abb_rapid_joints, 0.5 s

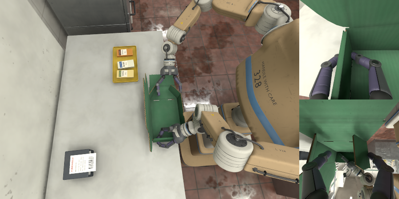R joints 84 46 -119 91 -12 30 -32, 415 -143 47, 5 82 -57, -100 6 1, 95, tips 0 -55 146, 0 57 146. L joints 89 -12 -129 86 -76 -46 -69, 494 103 24, 76 16 -63, 9 -98 -15, 3, tips 0 11 143, 0 -8 144. Torso joints 552. Base. Camera 554 218 867, -4 -38 -93, -100 8 1
T_ROB_R: MoveAbsJ [83.8,46.3,-118.5,91.1,-12.3,29.6,-31.6], vmax, fine, tool0;
T_ROB_R: g_MoveTo 95.0;
T_ROB_R: Set_thumb [0.0,-54.8,145.8];
T_ROB_R: Set_index [0.0,56.8,145.9];
T_ROB_L: MoveAbsJ [89.1,-12.2,-128.7,86.3,-75.7,-45.9,-69.0], vmax, fine, tool0;
T_ROB_L: g_MoveTo 2.5;
T_ROB_L: Set_thumb [0.0,11.0,143.1];
T_ROB_L: Set_index [0.0,-8.1,144.3];
Set_torso [551.5];
Set_base [0.0,0.0,0.0];

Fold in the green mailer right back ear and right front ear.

T_ROB_R: MoveAbsJ [81.6,39.9,-115.4,90.7,-11.9,23.2,-27.7], vmax, fine, tool0;
T_ROB_R: g_MoveTo 55.8;
T_ROB_R: Set_thumb [0.0,-35.7,145.9];
T_ROB_R: Set_index [0.0,25.2,144.9];
T_ROB_L: MoveAbsJ [88.4,-12.4,-129.2,85.8,-75.2,-46.2,-69.1], vmax, fine, tool0;
T_ROB_L: g_MoveTo 0.0;
T_ROB_L: Set_thumb [0.0,-11.7,130.4];
T_ROB_L: Set_index [0.0,28.5,118.6];
